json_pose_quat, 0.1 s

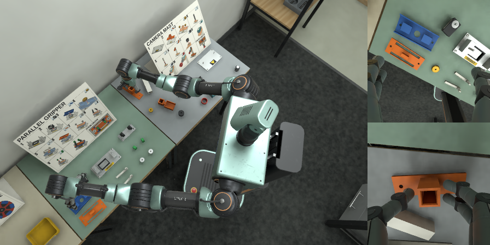R 657 -302 40, 0 0 -100, 93 -37 0, 43, tips 0 -31 145, 12 29 147, -12 29 147. L 694 319 186, 0 0 -100, 0 -100 0, 126, tips 0 75 145, 12 -74 147, -12 -74 147. Base. Camera 241 320 1434, 5 -33 -94, -97 -23 3
{"right": {"position": [0.657, -0.302, 0.040], "rotation": [0.001, 0.827, 0.562, -0.001], "gripper": 0.043, "thumb": [0.000, -0.031, 0.145], "index": [0.012, 0.029, 0.147], "middle": [-0.012, 0.029, 0.147]}, "left": {"position": [0.694, 0.319, 0.186], "rotation": [0.000, -1.000, 0.000, 0.001], "gripper": 0.126, "thumb": [0.000, 0.075, 0.145], "index": [0.012, -0.074, 0.147], "middle": [-0.012, -0.074, 0.147]}, "base": [0.000, 0.000, 0.000]}

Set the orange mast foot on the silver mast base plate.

{"right": {"position": [0.657, -0.303, 0.039], "gripper": 0.041, "thumb": [0.000, -0.029, 0.145], "index": [0.012, 0.027, 0.147], "middle": [-0.012, 0.027, 0.147]}}
